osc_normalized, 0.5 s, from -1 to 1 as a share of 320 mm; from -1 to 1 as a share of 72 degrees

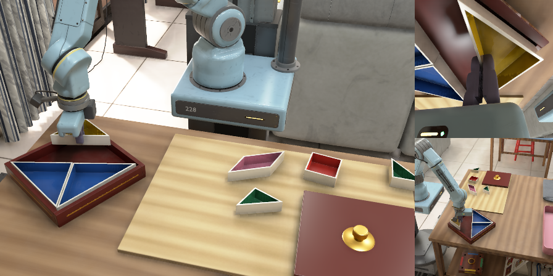R 468 -234 58, 0 -1 -100, -97 -23 0, 2. Camera 1252 257 718, -78 -19 -60, -24 97 1

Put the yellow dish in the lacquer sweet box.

[-0.008, -0.003, -0.057, 0.000, 0.000, 0.000, 1.00]
